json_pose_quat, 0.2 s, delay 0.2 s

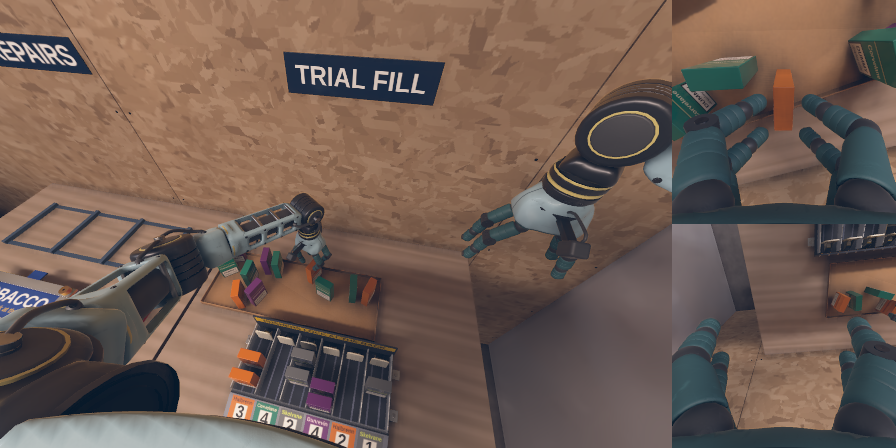R 441 -181 443, 0 0 -100, 0 100 0, 112, tips 19 -66 131, 19 66 131, -19 66 131, -19 -66 131. L 525 224 116, 0 1 -100, 29 96 0, 31, tips 19 23 131, 19 -23 131, -19 -24 131, -19 24 131. Base. Head 17 49. Camera 129 23 785, 63 20 -75, 30 -95 0
{"right": {"position": [0.441, -0.181, 0.443], "rotation": [0.001, 0.000, -1.000, 0.000], "gripper": 0.112, "thumb": [0.019, -0.066, 0.131], "index": [0.019, 0.066, 0.131], "middle": [-0.019, 0.066, 0.131], "ring": [-0.019, -0.066, 0.131]}, "left": {"position": [0.525, 0.224, 0.116], "rotation": [0.002, -0.147, -0.989, -0.003], "gripper": 0.031, "thumb": [0.019, 0.023, 0.131], "index": [0.019, -0.023, 0.131], "middle": [-0.019, -0.024, 0.131], "ring": [-0.019, 0.024, 0.131]}, "base": [0.000, 0.000, 0.000], "head": [0.301, 0.849]}

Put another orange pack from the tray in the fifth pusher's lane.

{"left": {"position": [0.528, 0.222, 0.093], "gripper": 0.026, "thumb": [0.019, 0.019, 0.131], "index": [0.019, -0.019, 0.131], "middle": [-0.019, -0.020, 0.131], "ring": [-0.019, 0.019, 0.131]}}
